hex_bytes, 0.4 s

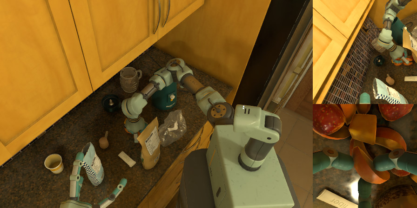R -85 1158 719, 5 100 0, 88 -5 -47, 27, tips 0 -23 131, 18 10 131, -18 10 131. L -163 690 302, 21 7 98, 96 20 -22, 142, tips 0 82 147, 71 -41 147, -71 -41 147. Base. Camera 2105, 1 78 62, 100 -1 0

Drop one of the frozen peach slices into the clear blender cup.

A0C5C05F0A257E182FF0A8008177F57D47EC7E78277E27EE8018047FD800800800000800800800800800800800800800800800800
